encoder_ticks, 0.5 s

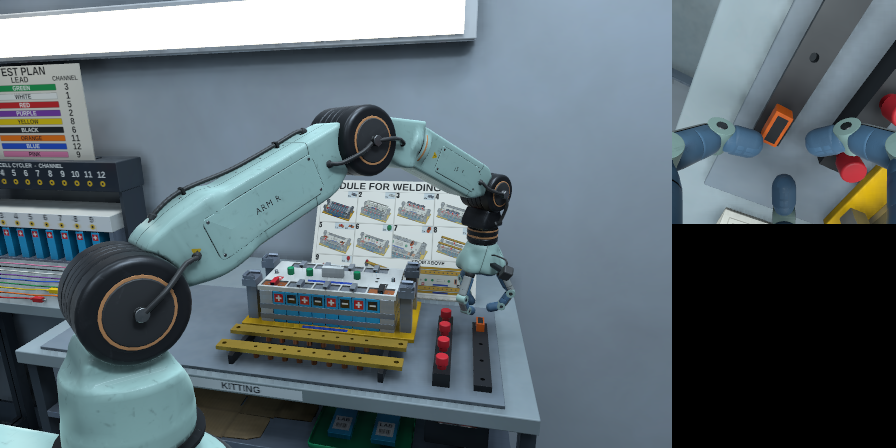R joints 38 55 56 6 63 -129, 503 -407 62, -1 1 -100, 2 100 1, 34, tips 0 -25 132, 22 13 133, -22 13 132. Torso joints 272. Base. Camera -453 -362 526, 93 24 -28, 25 -97 -3
2480,2679,2682,2112,2769,578,34,0,-25,132,22,13,133,-22,13,132,272,0,0,2048

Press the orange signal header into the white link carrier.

2480,2691,2680,2109,2756,570,34,0,-25,133,22,13,133,-21,12,133,272,0,0,2048
